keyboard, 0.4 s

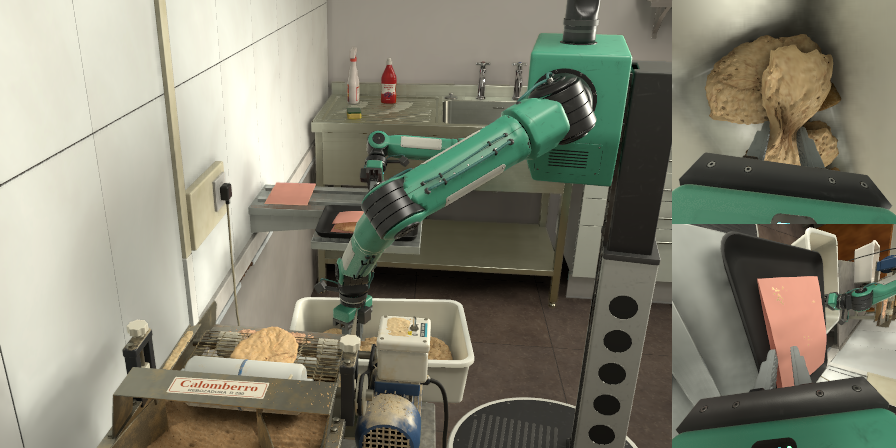R 103 755 1950, -12 67 -73, -10 -74 -66, 20. L 32 958 1481, -1 100 0, 58 0 81, 38. Base. Camera 1680, 0 39 92, 100 1 0

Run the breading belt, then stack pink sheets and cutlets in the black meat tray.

L> a1 r58 q2 x2
